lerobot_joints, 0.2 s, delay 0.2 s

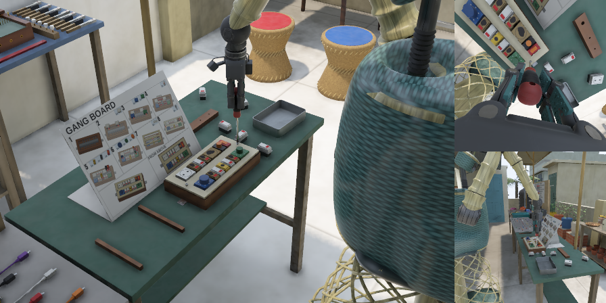R joints 156 -5 2 126 7 -30 153, 587 -179 1018, 0 0 -100, 42 -91 0, 30. Torso joints 641. Base. Camera -110 1146 1905, 39 -71 -59, -88 -47 -2
{"j1.pos": 156.1, "j2.pos": -5.2, "j3.pos": 2.4, "j4.pos": 125.8, "j5.pos": 7.2, "j6.pos": -30.3, "j7.pos": 153.0, "grip.pos": 27, "t1.pos": 640.5, "forward.pos": 0.0, "left.pos": 0.0, "turn_left.pos": 0.0}

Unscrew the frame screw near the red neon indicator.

{"j1.pos": 155.0, "j2.pos": -5.0, "j3.pos": 2.4, "j4.pos": 125.6, "j5.pos": 7.5, "j6.pos": -29.7, "j7.pos": 152.7, "grip.pos": 0, "t1.pos": 640.7, "forward.pos": 0.0, "left.pos": 0.0, "turn_left.pos": 0.0}
